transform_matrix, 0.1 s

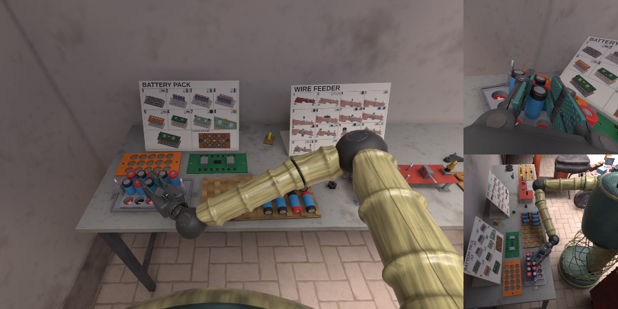R 537 391 90, 53 85 -6, 85 -53 0, 31. Base. Camera 131 17 665, 71 16 -69, 21 -98 0
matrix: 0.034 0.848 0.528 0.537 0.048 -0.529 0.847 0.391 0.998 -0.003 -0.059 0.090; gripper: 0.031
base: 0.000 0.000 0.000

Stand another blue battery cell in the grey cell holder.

matrix: 0.035 0.848 0.528 0.537 0.049 -0.529 0.847 0.391 0.998 -0.003 -0.060 0.089; gripper: 0.041
